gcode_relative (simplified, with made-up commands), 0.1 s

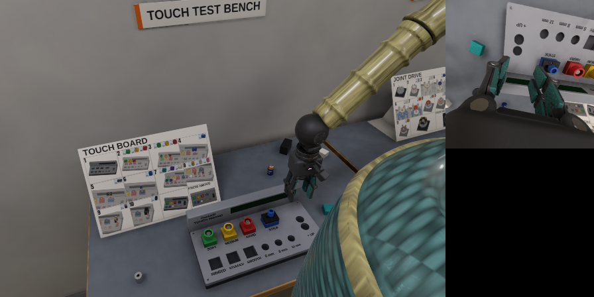R 489 -231 147, 0 0 -100, 29 96 0, 49. Base. Camera 48 269 799, 70 -37 -61, -48 -88 -1

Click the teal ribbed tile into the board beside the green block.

G91 G1 X-3.7 Y-21.0 Z-4.7 A0.1 B-0.1 C-2.2 S48.7
